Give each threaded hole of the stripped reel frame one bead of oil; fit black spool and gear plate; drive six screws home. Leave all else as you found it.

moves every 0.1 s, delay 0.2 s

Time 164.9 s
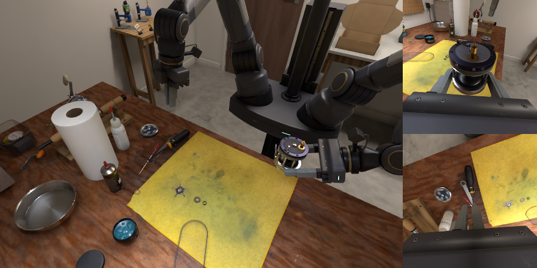C544 R475608394490599492565500424008e515529466 L556621347410534526528500596069e646541366

hold
hold
hold
hold
B500496500
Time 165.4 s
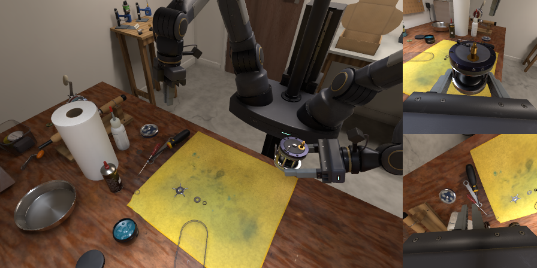C544 R473608395488599492558500419008e515529467 L556621347410534526528500596069e646541366

B500488500
B501478500
B501470500
B501463500
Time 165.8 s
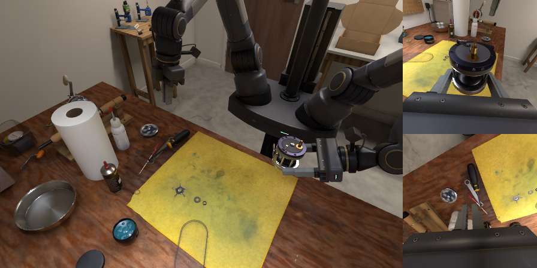C544 R471608397488599492558501419008e514529468 L554621348410534526528500596069e645541367

B501456500
B502449500
B502443500
B502438500
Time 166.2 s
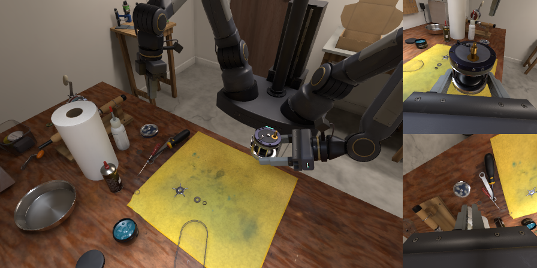C544 R456608406488599492558501419008e500529476 L539621358410534526528500596069e631541376

B502434500
B502431500
B502431500
B502429500
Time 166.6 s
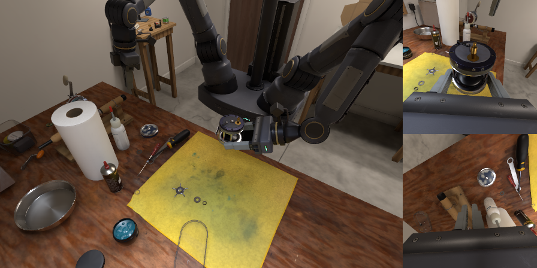C544 R433608421489599492558500419008e478529491 L516621372410534526528500596069e609541390

B502431500
L501499501 B501432500
B501434500
B502437500
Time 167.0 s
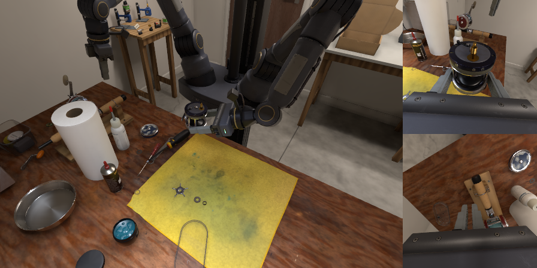C544 R407608437489599492558500419008e453529507 L490621389410534526528500596069e584541406

R500499501 B502443500
B502450500
B501455500
B501463500
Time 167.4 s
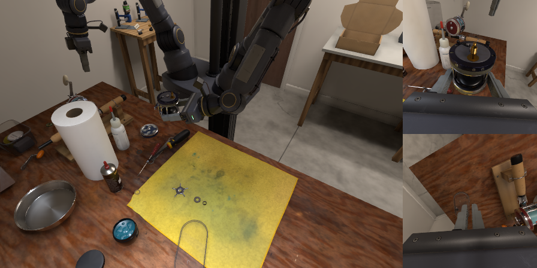C544 R385608452489599492558500419008e430529522 L468621403410535526528500596069e561541421

B501470500
B501479500
B500487500
hold
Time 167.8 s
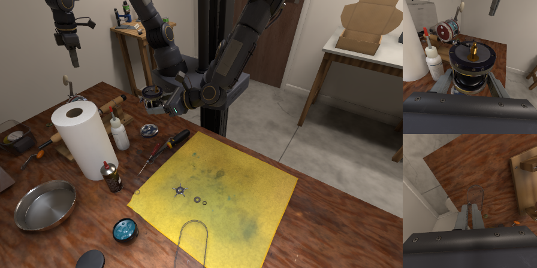C544 R372608460489599492558500419008e416529531 L455621411410535526528500596069e547541430

hold
hold
hold
hold
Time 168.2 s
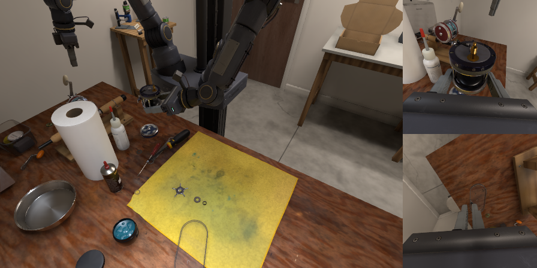C544 R371608461489599492558500419008e413529532 L454621412410534526528500596069e544541432

R494518491500509497500
R488536479501519495500
R484545474502523494500
R485543475502522494500
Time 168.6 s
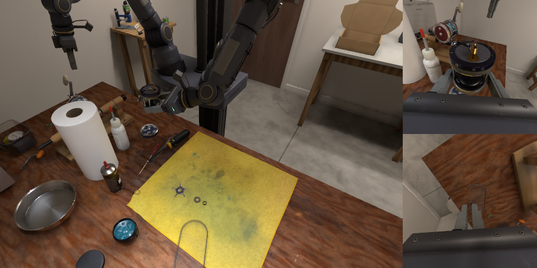C544 R370613458491599493551499414008e412530530 L454621413410534526528500596069e544541432

R486541476502522495500
R487538478502521496500
R492525486501513497500
R497508496500504499500
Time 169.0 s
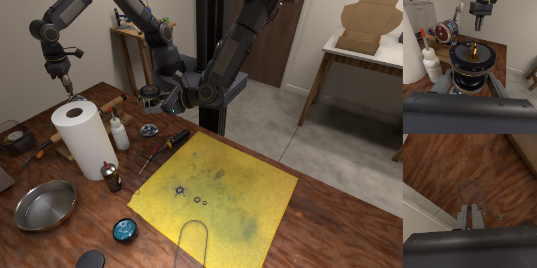C544 R363632446498600500519500402008e404540509 L454621412410534526528500596069e544541432

hold
hold
hold
hold
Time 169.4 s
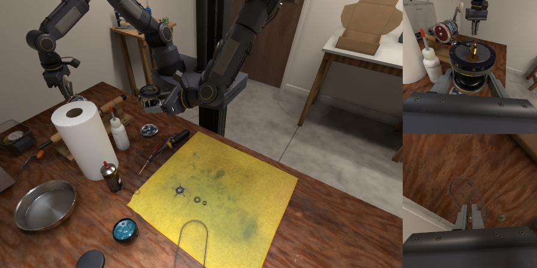C544 R361636444500600500512500401008e402545503 L454621412410534526528500596069e544541432

R501498501
hold
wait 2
R500513500500496500500
R501526500500492500500
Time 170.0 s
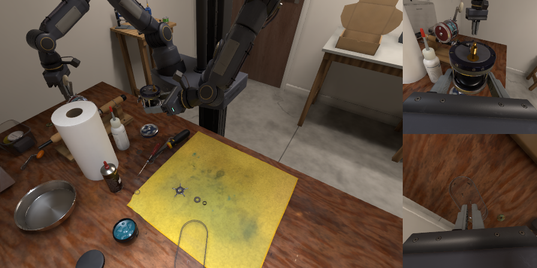C544 R362636444500600500512500401008e402544503 L454621412410534526528500596069e544541432

R501529501500493500500
R501523502500496500500
R501517501
R501513501500499500500
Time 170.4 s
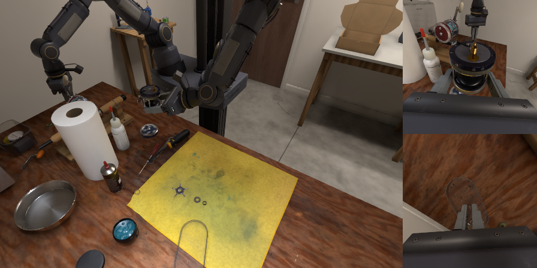C544 R362645444500600501520501402008e400547501 L454621412410534526528500596069e544541432

R500507501
hold
hold
hold
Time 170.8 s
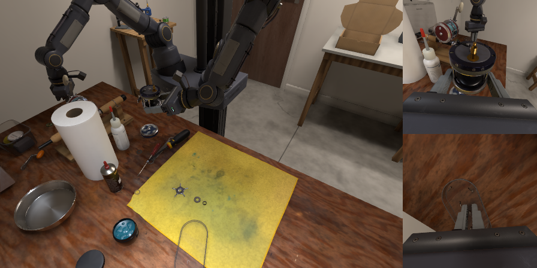C544 R362651444500600501522501402008e398550499 L454621412410534526528500596069e544541432

R501500501
R501502501
R501503502
R501502502
hold
